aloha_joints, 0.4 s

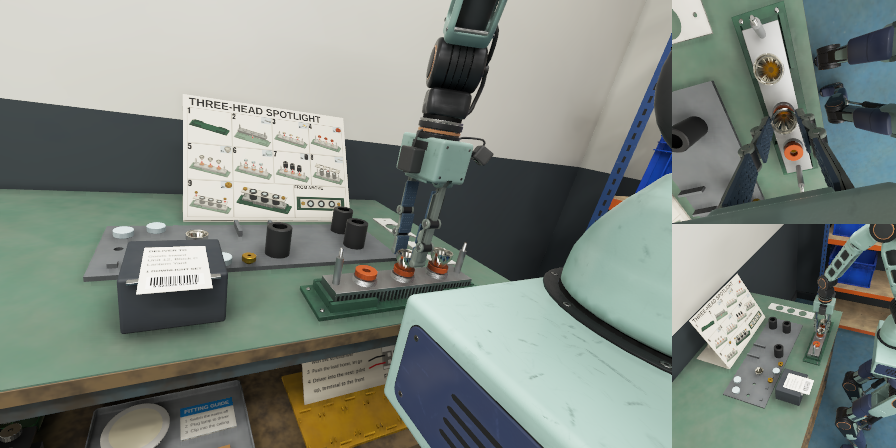R joints -14 21 -28 134 21 29 59, 361 -66 90, 0 0 -100, -100 0 0, 38. Torso joints 363. Base. Camera -35 293 291, 83 -45 -33, -42 -89 15
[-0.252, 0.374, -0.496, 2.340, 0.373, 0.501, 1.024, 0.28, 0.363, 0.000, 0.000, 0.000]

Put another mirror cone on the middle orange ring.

[-0.255, 0.372, -0.498, 2.341, 0.370, 0.502, 1.028, 0.39, 0.363, 0.000, 0.000, 0.000]
